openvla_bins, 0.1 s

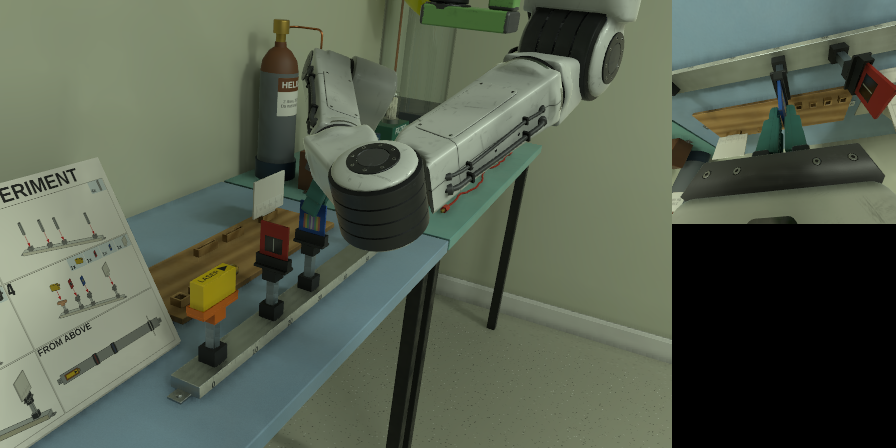R -37 -32 1047, -38 78 50, -47 30 -83, 10. Base. Camera 541, 8 -92 -37

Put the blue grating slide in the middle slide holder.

128 127 128 128 128 128 37 128 128 128
